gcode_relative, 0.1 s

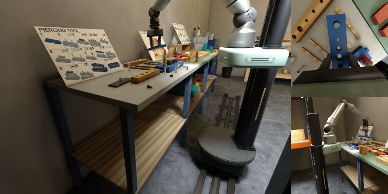R 572 -92 962, -4 -4 -100, -86 -50 5, 52. Base. Camera 429 1035 1020, 18 -91 -38, -98 -19 -3

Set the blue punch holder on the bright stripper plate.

G91 G1 X-5.7 Y4.2 Z1.7 A0.5 B-0.3 C6.2 S41.5
